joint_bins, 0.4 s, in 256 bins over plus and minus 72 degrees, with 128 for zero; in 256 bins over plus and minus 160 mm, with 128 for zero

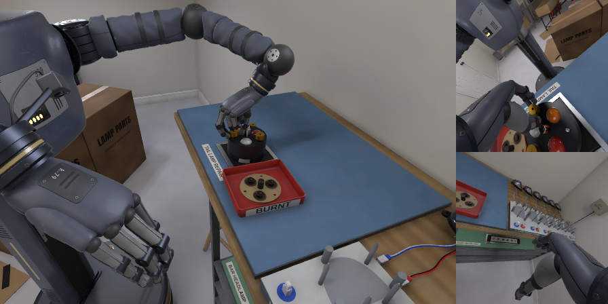R joints 69 70 -44 136 70 -95 58, 431 -262 208, 0 0 -100, 100 0 0, 96, tips 15 -12 123, 21 106 124, 4 106 125, -13 107 122, -28 104 102. L joints 98 35 -105 75 131 -99 -117, 504 197 104, 0 0 -100, 91 42 1, 27, tips 15 -25 125, 24 -67 125, 6 -68 125, -10 -43 56, -22 -42 51. Torso joints 692. Base. Camera 595 -431 497, -14 79 -59, 98 18 1

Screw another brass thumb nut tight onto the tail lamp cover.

128 128 128 128 128 128 128 255 128 128 128 128 128 128 128 128 128 128 128 128 128 128 128 135 153 122 156 130 179 195 74 128 128 128 128 127 129 128 129 128 128 130 135 128 130 133 128 128 128 128
